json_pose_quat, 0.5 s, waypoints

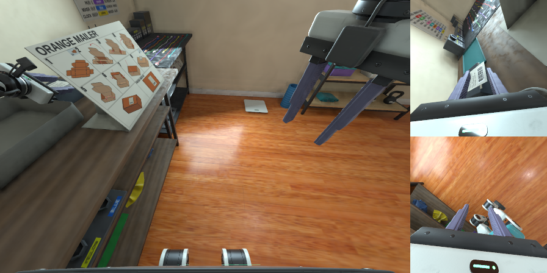R 350 -200 973, 0 0 -100, -87 -49 0, 60. L 687 584 895, 88 19 -43, -17 -73 -67, 50. Base. Head 0 47. Camera 150 0 1158, 68 0 -73, 0 -100 0
{"right": {"position": [0.350, -0.200, 0.973], "rotation": [0.001, -0.864, 0.503, 0.000], "gripper": 0.060}, "left": {"position": [0.687, 0.584, 0.895], "rotation": [0.266, -0.804, 0.258, -0.464], "gripper": 0.050}, "base": [0.000, 0.000, 0.000], "head": [-0.001, 0.820]}

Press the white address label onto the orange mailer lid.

{"left": {"position": [0.695, 0.586, 0.891], "rotation": [0.267, -0.804, 0.257, -0.464]}, "head": [-0.004, 0.817]}
